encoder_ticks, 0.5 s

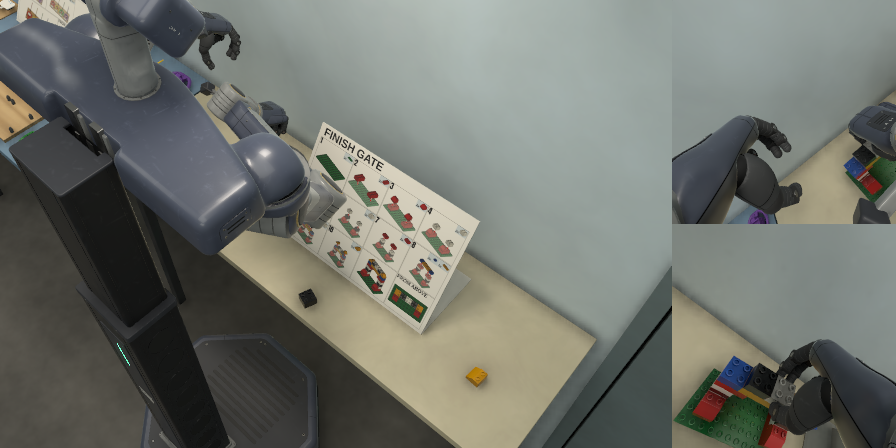R joints -29 43 -56 69 -2 -86 77, 412 190 136, 1 1 -100, 100 5 1, 27, tips 14 25 124, 23 67 125, 6 68 125, -10 43 56, -22 42 51. L joints 76 40 -53 123 46 -101 3, 406 317 310, 0 0 -100, -100 9 0, 41, tips 15 -19 124, 24 -75 125, 6 -75 125, -10 -40 66, -21 -39 60. Torso joints 684. Base. Camera -324 -727 1328, 44 41 -80, 68 -73 -1
1715,2536,1408,2837,2025,1065,2926,27,14,25,124,23,67,125,6,68,125,-10,43,56,-22,42,51,2913,2500,1449,3447,2576,896,2086,41,15,-19,124,24,-75,125,6,-75,125,-10,-40,66,-21,-39,60,684,0,0,2048

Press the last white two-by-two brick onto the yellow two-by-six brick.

1719,2547,1408,2860,2037,1035,2918,43,15,17,124,23,75,125,6,75,125,-10,41,60,-21,39,54,2915,2498,1448,3450,2575,896,2085,41,15,-18,124,24,-75,125,6,-75,125,-10,-40,66,-21,-39,59,685,0,0,2048
